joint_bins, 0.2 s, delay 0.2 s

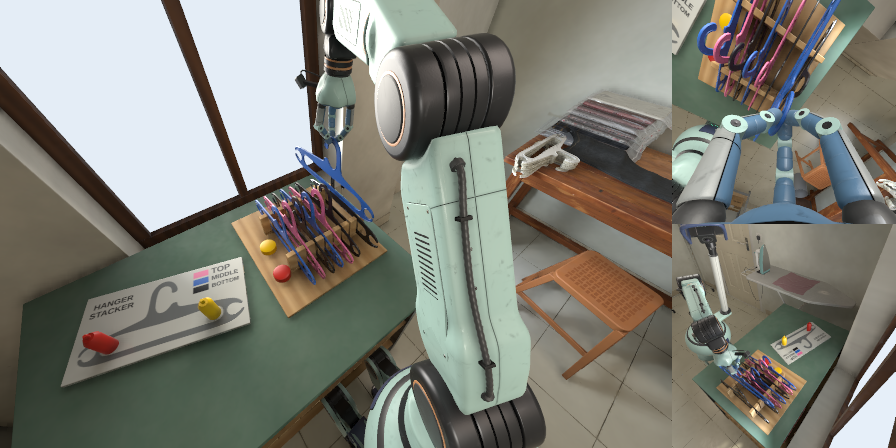R joints 23 22 60 9 88 66, 510 -183 338, 3 8 -100, 1 -100 -8, 1, tips 0 -11 146, 6 4 146, -5 4 146. Torso joints 182. Base. Camera 40 163 668, 52 -40 -75, -61 -80 0

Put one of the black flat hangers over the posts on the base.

128 129 134 128 121 128 0 128 128 128 128 128 128 128 128 128 128 128 128 128
